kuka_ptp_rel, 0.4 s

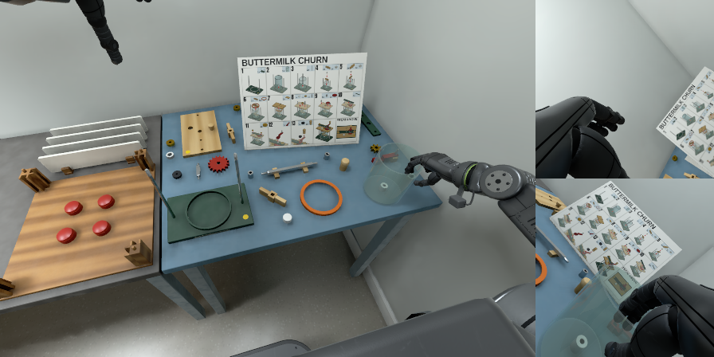R joints -33 56 29 100 85 -35 -30, 432 -499 134, 30 5 -95, 94 16 31, 20, tips 13 23 104, 20 56 105, 5 56 105, -8 34 56, -18 33 50. L joints 128 47 -99 114 77 -50 51, 525 66 521, 37 -21 -91, -78 46 -42, 81, tips 13 10 103, 18 -89 104, 3 -90 105, -11 -90 102, -24 -88 86. Torso joints 774. Base. Camera 126 -20 657, 60 -15 -79, -25 -97 0

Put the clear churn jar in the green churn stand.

R: GRIP(7.2)
R: SET_thumb({thumb_x 0.1, thumb_y 4.1, thumb_z 0.0})
R: SET_index({index_x 0.0, index_y -5.5, index_z 0.1})
R: SET_middle({middle_x 0.0, middle_y -5.1, middle_z 0.1})
